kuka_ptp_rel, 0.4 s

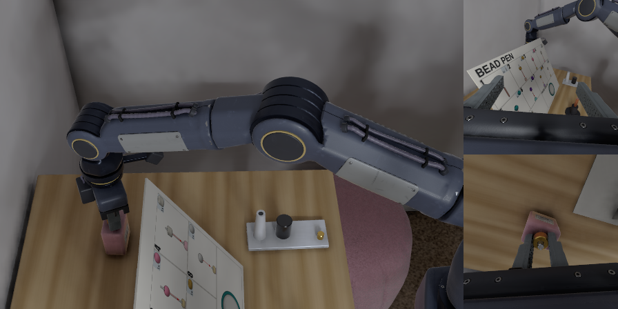R joints 13 66 -23 39 2 70 -37, 609 -424 84, 2 0 -100, -26 97 0, 21. L joints 18 27 1 118 73 68 34, 408 92 292, 26 -96 -13, -97 -26 0, 110. Torso joints 507. Camera 485 271 1046, -8 -64 -76, -99 12 0

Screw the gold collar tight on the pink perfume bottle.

R: PTP_REL {A1 -0.06, A2 -0.11, A3 0.00, A4 0.25, A5 0.00, A6 -0.28, A7 0.17}
R: GRIP(36.2)
